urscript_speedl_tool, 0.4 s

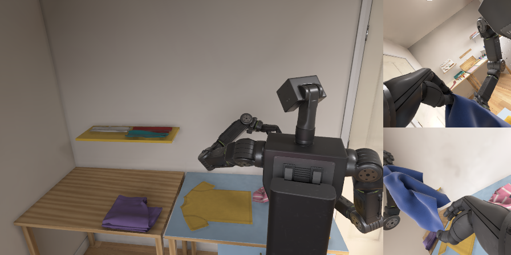R 489 849 1277, -98 -8 -18, -18 0 98, 31, tips 13 18 104, 18 61 105, 3 61 106, -11 61 102, -23 63 92. L 429 605 1325, 51 82 -25, -79 56 24, 0, tips 12 -31 106, 16 -42 105, 5 -42 107, -10 -38 103, -23 -40 92. Base. Camera 1906, -2 36 93, 100 5 0

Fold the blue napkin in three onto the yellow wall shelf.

speedl(in_tool([0.003, -0.009, 0.060, 0.05, 0.02, 0.01]), a=5) # right
rq_move(157) # right
set_thumb([0.000, 0.000, 0.000]) # right
set_index([0.000, 0.000, 0.000]) # right
set_middle([0.000, 0.000, 0.000]) # right
set_ring([0.000, 0.000, 0.000]) # right
set_little([0.000, 0.000, 0.000]) # right
speedl(in_tool([0.000, 0.000, 0.000, 0.00, 0.00, 0.00]), a=5) # left
rq_move(254) # left
set_thumb([0.000, 0.000, 0.000]) # left
set_index([0.000, 0.000, 0.000]) # left
set_middle([0.000, 0.000, 0.000]) # left
set_ring([0.000, 0.000, 0.000]) # left
set_little([0.000, 0.000, 0.000]) # left
set_base([0.000, 0.000, 0.000])
